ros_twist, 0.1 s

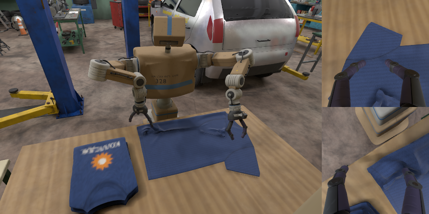R 279 -237 824, -5 0 -100, 53 85 -2, 126, tips 0 -74 146, 0 74 147. L 572 252 871, 53 0 -85, 0 -100 0, 45, tips 0 31 146, 0 -31 146. Base. Camera 1132 -354 1574, -78 22 -59, 26 96 2

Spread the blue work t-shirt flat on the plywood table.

right_twist: {linear: {x: -0.010, y: -0.001, z: -0.044}, angular: {x: 0.01, y: 0.06, z: -0.19}}
right_gripper: {position: 0.126}
right_thumb: {thumb_x: 0.000, thumb_y: 0.000, thumb_z: 0.000}
right_index: {index_x: 0.000, index_y: 0.000, index_z: 0.000}
left_twist: {linear: {x: 0.000, y: 0.000, z: 0.000}, angular: {x: 0.00, y: 0.00, z: 0.00}}
left_gripper: {position: 0.045}
left_thumb: {thumb_x: 0.000, thumb_y: 0.000, thumb_z: 0.000}
left_index: {index_x: 0.000, index_y: 0.000, index_z: 0.000}
cmd_vel: {linear: {x: 0.000, y: 0.000}, angular: {z: 0.00}}
